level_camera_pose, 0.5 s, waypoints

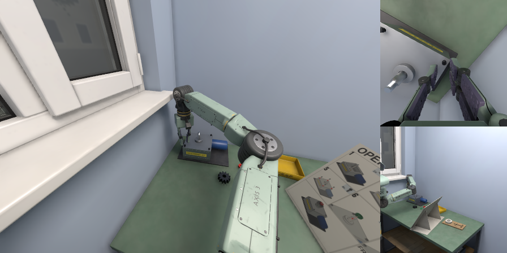R -29 415 556, 0 100 0, -96 0 -29, 24. Base. Camera 535, 0 51 86, 100 0 0
R493604389500600500404500471024 B500500500

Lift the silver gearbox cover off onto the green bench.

R497598391500600500417500555058
